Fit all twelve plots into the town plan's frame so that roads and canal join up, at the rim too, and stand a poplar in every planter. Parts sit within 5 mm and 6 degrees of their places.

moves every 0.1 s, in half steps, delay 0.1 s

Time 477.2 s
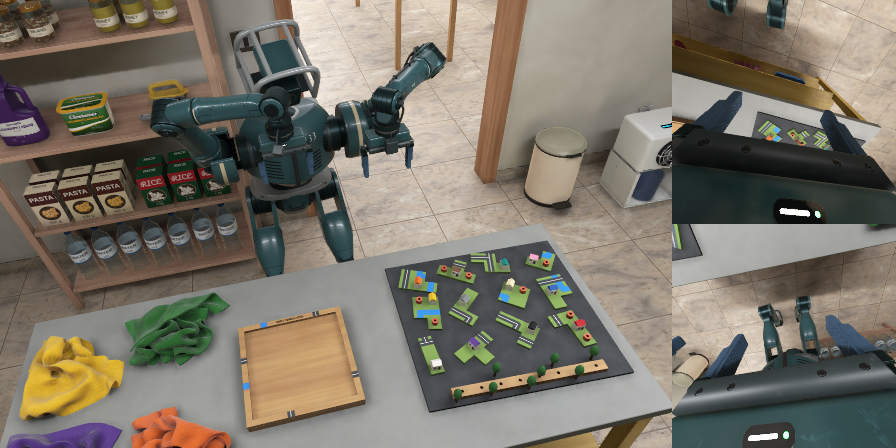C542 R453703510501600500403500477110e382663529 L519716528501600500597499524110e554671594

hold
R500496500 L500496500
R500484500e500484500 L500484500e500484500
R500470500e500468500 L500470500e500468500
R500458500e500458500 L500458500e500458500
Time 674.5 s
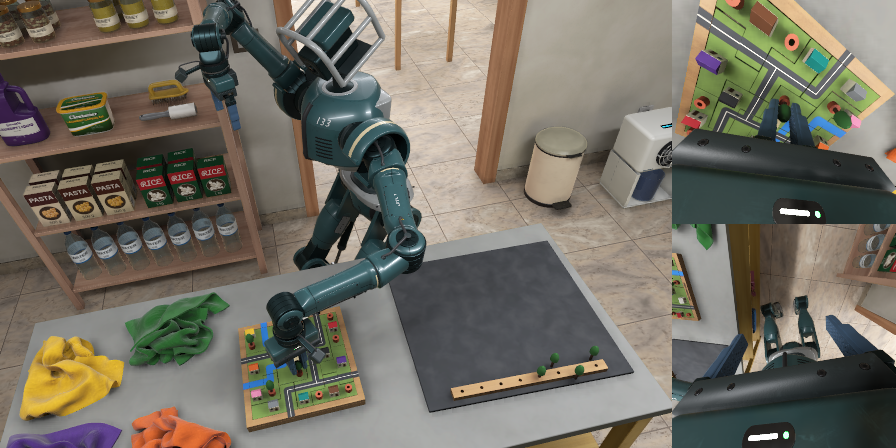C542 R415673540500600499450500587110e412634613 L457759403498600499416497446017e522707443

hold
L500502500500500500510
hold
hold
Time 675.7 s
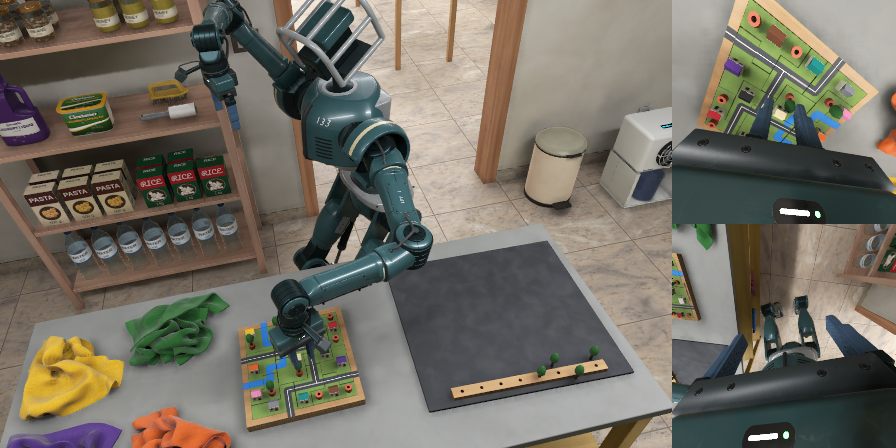C542 R415673540500600499450501587110e412634613 L466749402498600498416497446030e530703443

L606502494503502500500
L606502494
L608502493500502500500
L608500493500502500500
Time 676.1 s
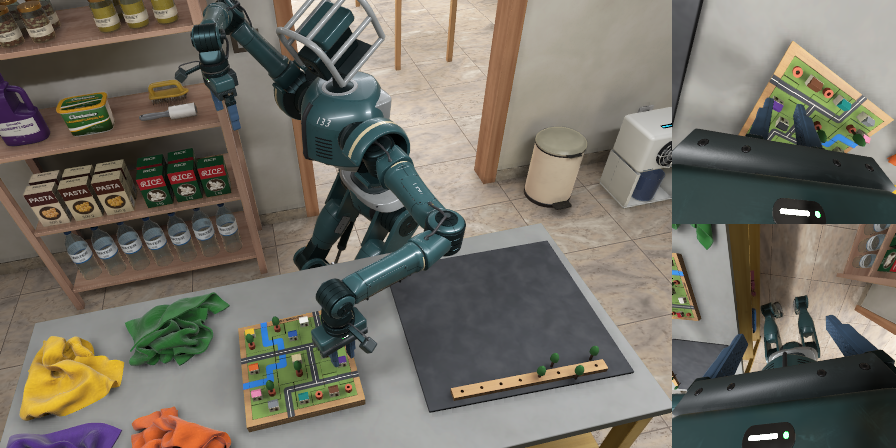C542 R415673540500600499450501587110e412634613 L490749401498600498415497447030e548698449

L606500494501502498500
L606502494501504498500
L606502494
L606500494e549482539
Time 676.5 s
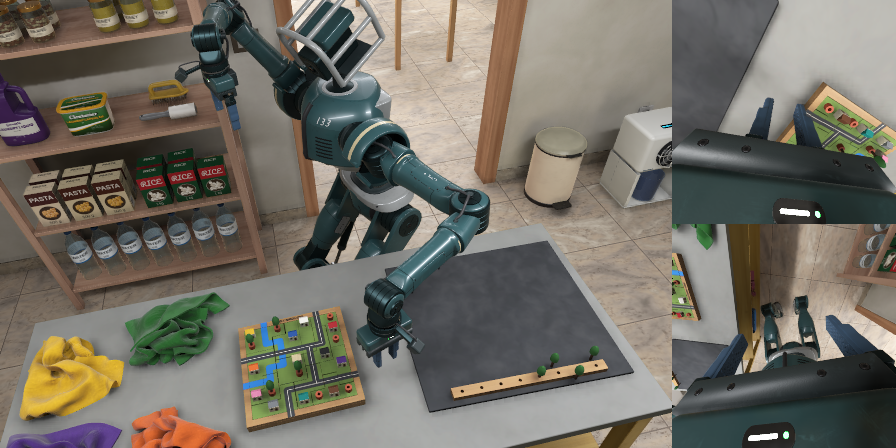C542 R415673540500600499450501587110e412634613 L513749399499600498414498449030e562691458

L605500493500502500500
L605500493
L608500493500502500500
L605500493
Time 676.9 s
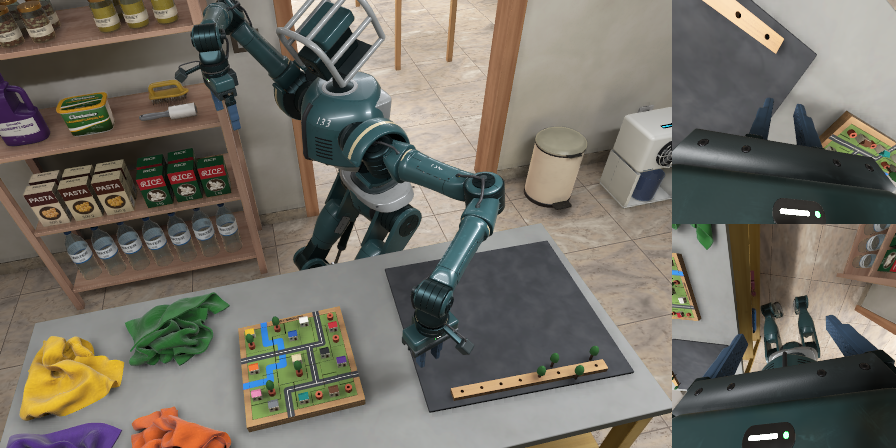C542 R415673540500600499450501587110e412634613 L534749398499600498413498450030e569689464

L605500493500502500500e524496528
L605500493e519500522
L606500492500502500500e514502515
L606500492501504498500e507502510
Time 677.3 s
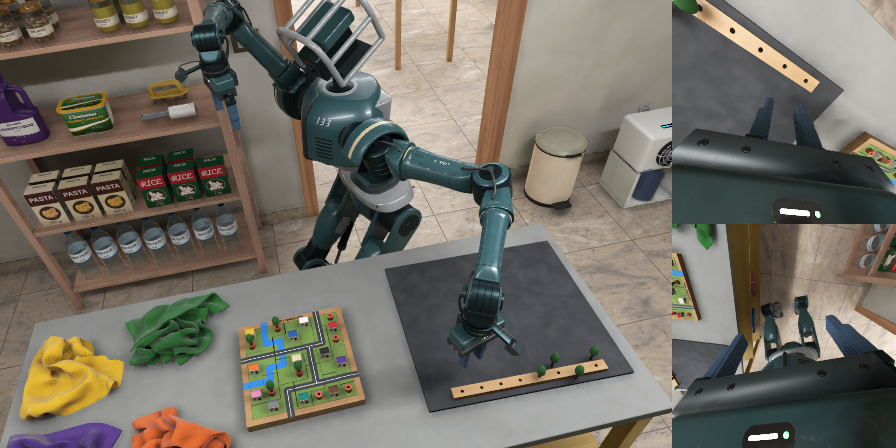C542 R415673540500600499450501587110e412634614 L558749397499600498413498451030e574687470

L605500493e504506505
L600500492498502499500
L590500492
L579502494500502500500
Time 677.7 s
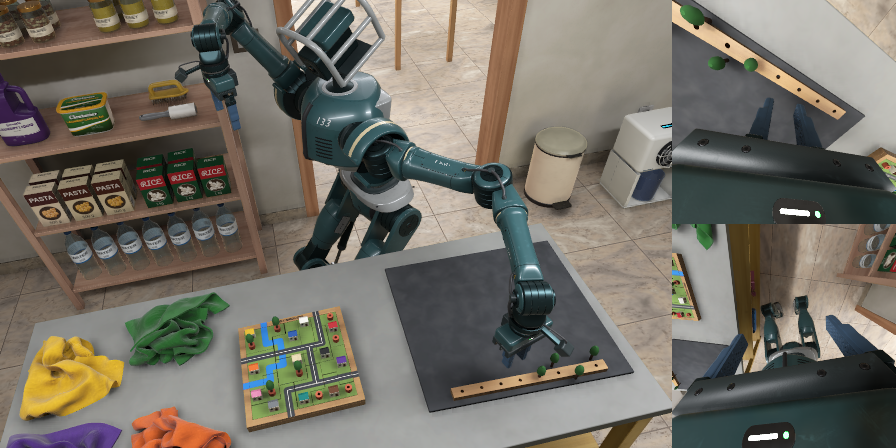C542 R415673540500600499450501587110e412634614 L580749395499600498412498453030e575688471

L566506495
L549514494
L528526496
L514524498
